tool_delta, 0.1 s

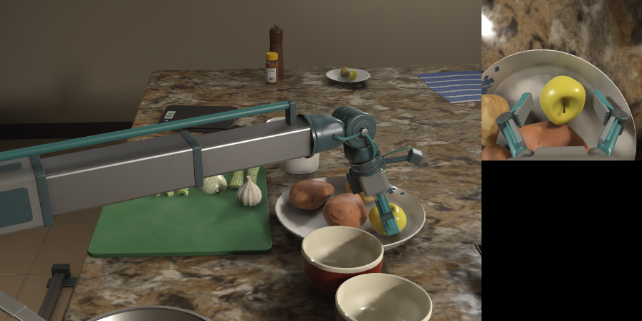R 291 702 1225, 38 92 6, -1 6 -100, 96. Camera 738, -1 42 91, 100 2 0

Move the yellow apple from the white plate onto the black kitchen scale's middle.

R500500500500500500472
